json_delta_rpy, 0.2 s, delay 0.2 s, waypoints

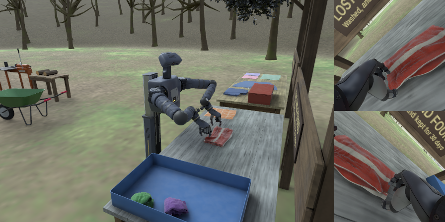R 418 -80 855, 9 -1 -100, 99 -5 9, 32, tips 15 14 124, 15 79 125, 6 44 74, -10 40 66, -21 39 59. L 435 154 855, 9 0 -100, -99 5 -9, 32, tips 15 -15 125, 15 -79 126, 7 -44 74, -10 -40 66, -22 -39 59. Base. Camera 884 -1568 1616, -44 83 -34, 88 47 -2

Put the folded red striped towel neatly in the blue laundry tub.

{"right": {"position": {"x": 14.8, "y": -7.1, "z": 9.1}, "rotation": {"roll": -0.3, "pitch": -1.9, "yaw": 0.5}, "grip": 0.34, "thumb": {"thumb_x": 0.1, "thumb_y": -0.3, "thumb_z": 0.0}, "index": {"index_x": 0.0, "index_y": 0.1, "index_z": 0.0}, "middle": {"middle_x": -0.1, "middle_y": -0.1, "middle_z": -0.6}, "ring": {"ring_x": -0.1, "ring_y": -0.1, "ring_z": -0.2}, "little": {"little_x": -0.5, "little_y": 0.2, "little_z": -0.4}}, "left": {"position": {"x": 9.6, "y": 2.0, "z": 10.1}, "rotation": {"roll": -0.3, "pitch": -2.0, "yaw": 0.3}, "thumb": {"thumb_x": 0.1, "thumb_y": -0.2, "thumb_z": 0.0}, "index": {"index_x": 0.0, "index_y": 0.6, "index_z": 0.0}, "middle": {"middle_x": -0.1, "middle_y": -0.1, "middle_z": -0.9}, "ring": {"ring_x": -0.1, "ring_y": 0.0, "ring_z": -0.7}, "little": {"little_x": 0.7, "little_y": -0.2, "little_z": -0.7}}, "base": {"forward": -0.1, "left": 0.0, "turn_left": 0.0}}
